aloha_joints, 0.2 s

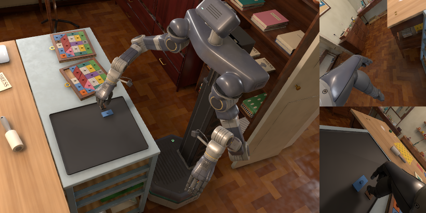R joints 65 54 -89 107 45 -65 17, 482 -183 68, 0 0 -100, 92 40 0, 11, tips 15 29 124, 15 65 126, 6 43 74, -10 40 66, -22 39 59. L joints 106 38 -61 132 39 -104 17, 310 420 170, 0 0 -100, -87 -50 0, 96, tips 15 12 123, 21 -106 124, 4 -106 125, -13 -107 122, -28 -104 102. Torso joints 616. Base. Camera 848 786 1296, -39 -52 -75, -88 46 14
[1.855, 0.664, -1.057, 2.308, 0.688, -1.819, 0.289, 1.00, 0.015, 0.012, 0.123, 0.021, -0.106, 0.124, 0.004, -0.106, 0.125, -0.013, -0.107, 0.122, -0.028, -0.104, 0.102, 1.136, 0.941, -1.562, 1.873, 0.785, -1.130, 0.290, 0.11, 0.015, 0.029, 0.124, 0.015, 0.065, 0.126, 0.006, 0.043, 0.074, -0.010, 0.040, 0.066, -0.022, 0.039, 0.059, 0.616, 0.000, 0.000, 0.000]

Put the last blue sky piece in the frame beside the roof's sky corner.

[1.855, 0.665, -1.056, 2.309, 0.689, -1.819, 0.289, 1.00, 0.015, 0.012, 0.123, 0.021, -0.106, 0.124, 0.004, -0.106, 0.125, -0.013, -0.107, 0.122, -0.028, -0.104, 0.102, 1.122, 0.916, -1.591, 1.868, 0.768, -1.107, 0.270, 0.11, 0.015, 0.029, 0.124, 0.015, 0.065, 0.126, 0.006, 0.043, 0.074, -0.010, 0.040, 0.066, -0.021, 0.039, 0.059, 0.616, 0.000, 0.000, 0.000]
